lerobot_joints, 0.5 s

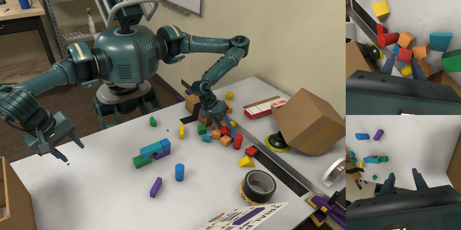R joints 93 65 -69 85 109 -110 17, 449 -362 236, -6 31 -95, 16 -93 -32, 47. L joints 97 46 -110 122 54 -90 12, 462 238 64, 45 35 -82, -79 -26 -55, 42. Torso joints 261. Base. Camera 999 -353 744, -67 41 -63, 52 85 0
{"right_j1.pos": 93.3, "right_j2.pos": 65.0, "right_j3.pos": -69.0, "right_j4.pos": 85.0, "right_j5.pos": 108.8, "right_j6.pos": -109.8, "right_j7.pos": 17.4, "right_grip.pos": 43, "left_j1.pos": 96.7, "left_j2.pos": 46.3, "left_j3.pos": -110.2, "left_j4.pos": 122.4, "left_j5.pos": 53.8, "left_j6.pos": -90.3, "left_j7.pos": 12.0, "left_grip.pos": 38, "t1.pos": 260.7, "forward.pos": 0.0, "left.pos": 0.0, "turn_left.pos": 0.0}

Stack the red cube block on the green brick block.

{"right_j1.pos": 93.3, "right_j2.pos": 65.1, "right_j3.pos": -69.0, "right_j4.pos": 85.0, "right_j5.pos": 108.8, "right_j6.pos": -109.8, "right_j7.pos": 17.4, "right_grip.pos": 45, "left_j1.pos": 96.7, "left_j2.pos": 46.3, "left_j3.pos": -110.2, "left_j4.pos": 122.4, "left_j5.pos": 53.8, "left_j6.pos": -90.3, "left_j7.pos": 12.0, "left_grip.pos": 0, "t1.pos": 260.7, "forward.pos": -0.1, "left.pos": 0.0, "turn_left.pos": 0.0}
